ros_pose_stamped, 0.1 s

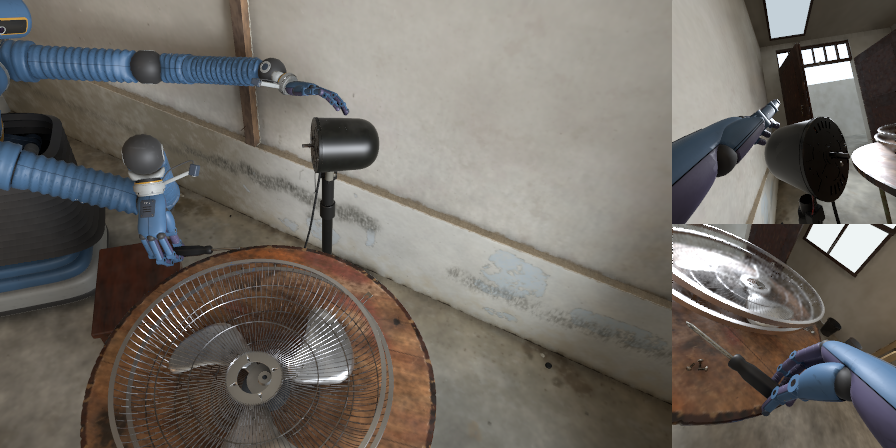R 654 -700 752, 21 -4 -98, -33 -94 -3, 22, tips 15 23 145, 24 60 142, 6 61 142, -10 47 136. L 1061 -398 836, 5 -83 -55, -70 36 -61, 5, tips 62 -120 84, 26 -137 132, -5 -143 138, -21 -132 135. Camera 766 -1476 1616, 23 65 -73, 96 -29 5
right_pose: {position: {x: 0.6542, y: -0.6996, z: 0.7523}, orientation: {x: 0.980, y: -0.167, z: 0.105, w: 0.001}}
right_gripper: {position: 0.0220}
right_thumb: {thumb_x: 0.0151, thumb_y: 0.0234, thumb_z: 0.1445}
right_index: {index_x: 0.0241, index_y: 0.0601, index_z: 0.1422}
right_middle: {middle_x: 0.0064, middle_y: 0.0608, middle_z: 0.1422}
right_ring: {ring_x: -0.0101, ring_y: 0.0466, ring_z: 0.1356}
left_pose: {position: {x: 1.0614, y: -0.3982, z: 0.8362}, orientation: {x: 0.347, y: -0.810, z: 0.445, w: 0.159}}
left_gripper: {position: 0.0049}
left_thumb: {thumb_x: 0.0619, thumb_y: -0.1200, thumb_z: 0.0837}
left_index: {index_x: 0.0264, index_y: -0.1365, index_z: 0.1324}
left_middle: {middle_x: -0.0054, middle_y: -0.1433, middle_z: 0.1380}
left_ring: {ring_x: -0.0206, ring_y: -0.1322, ring_z: 0.1352}

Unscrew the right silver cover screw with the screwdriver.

right_pose: {position: {x: 0.6544, y: -0.6996, z: 0.7520}, orientation: {x: 0.980, y: -0.166, z: 0.105, w: 0.000}}
right_gripper: {position: 0.0073}
right_thumb: {thumb_x: 0.0190, thumb_y: 0.0536, thumb_z: 0.1419}
right_index: {index_x: 0.0210, index_y: 0.0420, index_z: 0.1351}
right_middle: {middle_x: 0.0053, middle_y: 0.0505, middle_z: 0.1379}
right_ring: {ring_x: -0.0101, ring_y: 0.0465, ring_z: 0.1356}
left_pose: {position: {x: 1.0617, y: -0.3978, z: 0.8359}, orientation: {x: 0.348, y: -0.810, z: 0.445, w: 0.159}}
left_gripper: {position: 0.0051}
left_thumb: {thumb_x: 0.0615, thumb_y: -0.1208, thumb_z: 0.0835}
left_middle: {middle_x: -0.0049, middle_y: -0.1429, middle_z: 0.1385}
left_ring: {ring_x: -0.0208, ring_y: -0.1328, ring_z: 0.1355}
